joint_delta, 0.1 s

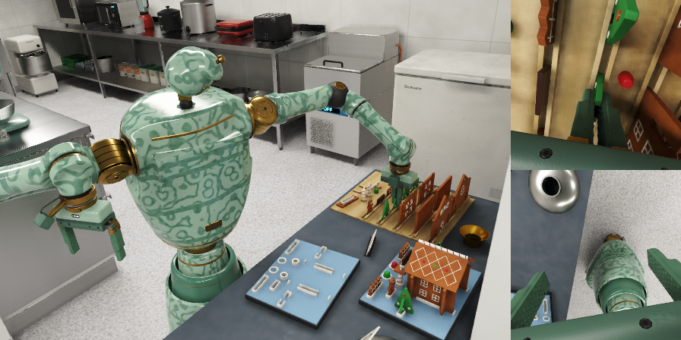R joints 152 80 -117 126 158 -131 144, 360 -361 322, 0 0 -100, -76 -65 0, 110. L joints 50 93 -71 84 115 -69 -66, 343 627 37, 0 0 -100, 97 26 0, 6. Torso joints 258. Base. Camera 1183 -416 871, -77 44 -47, 53 84 -9

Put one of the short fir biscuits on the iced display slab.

L500500500500500501500499 B500500500
